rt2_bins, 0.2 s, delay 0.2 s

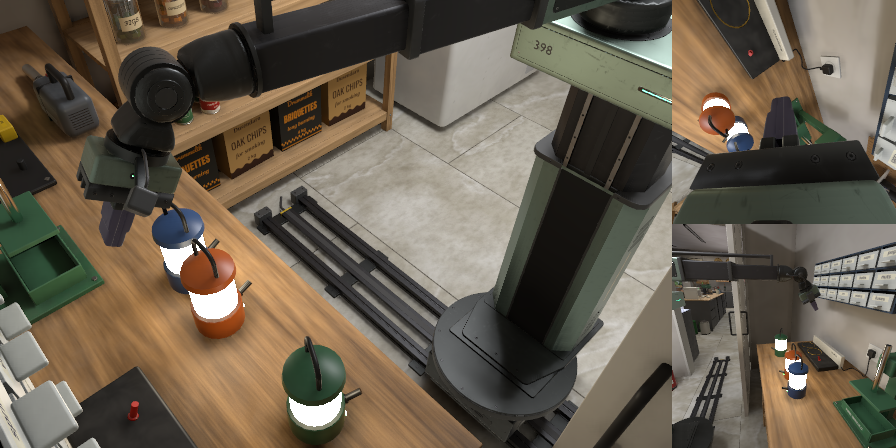R 896 -163 1273, 54 -1 -84, 82 -23 53, 0. Camera 1003 357 1751, -46 -52 -72, -75 67 -1

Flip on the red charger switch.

0 137 131 129 119 128 142 254
